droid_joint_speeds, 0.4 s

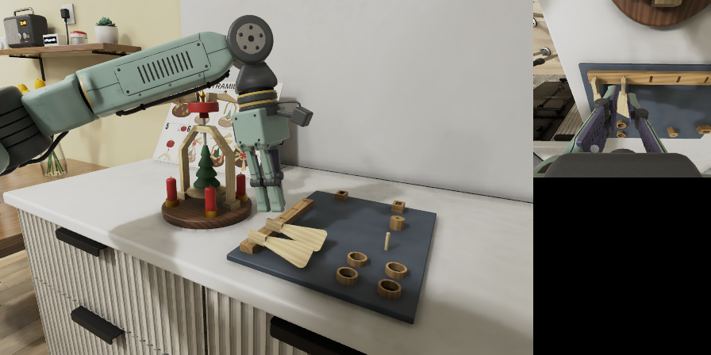R joints -45 98 71 92 72 100 40, 738 -69 82, -2 -21 -98, 100 -5 -1, 16. Torso joints 619. Base. Camera 284 -284 268, 86 43 -28, 46 -89 2

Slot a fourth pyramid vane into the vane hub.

[0.00, -0.01, 0.01, 0.00, 0.00, 0.00, 0.02, 0.81, 0.000, 0.000, 0.000, 0.000]
